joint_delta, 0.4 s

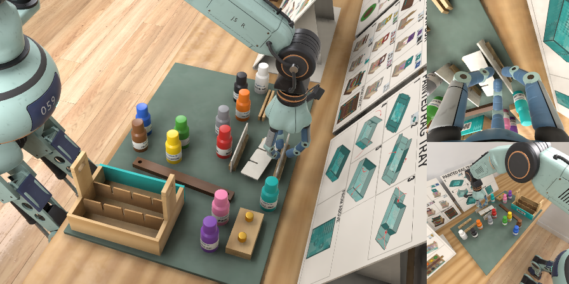R joints 3 58 54 0 60 61, 649 -30 59, 0 0 -100, 44 -90 0, 17, tips 0 -16 147, 14 8 147, -15 8 147. Torso joints 270. Base. Camera 676 -772 821, -17 68 -72, 97 26 2

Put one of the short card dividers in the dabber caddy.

R501507499504493494499t500500500i500500500m500500500 B500500500
